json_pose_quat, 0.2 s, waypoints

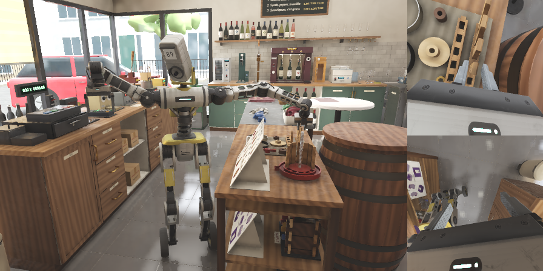R 303 -453 376, 0 0 -100, 0 -100 0, 110. L 99 777 144, -48 20 -85, 37 93 0, 30. Base. Camera 1791 -193 645, -94 17 -28, 18 98 -2
{"right": {"position": [0.303, -0.453, 0.376], "rotation": [0.000, -1.000, 0.000, 0.000], "gripper": 0.110}, "left": {"position": [0.099, 0.777, 0.144], "rotation": [0.267, -0.184, -0.945, -0.052], "gripper": 0.030}, "base": [0.000, 0.000, 0.000]}

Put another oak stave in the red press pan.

{"left": {"position": [0.099, 0.777, 0.149], "rotation": [0.267, -0.189, -0.944, -0.053], "gripper": 0.000}}
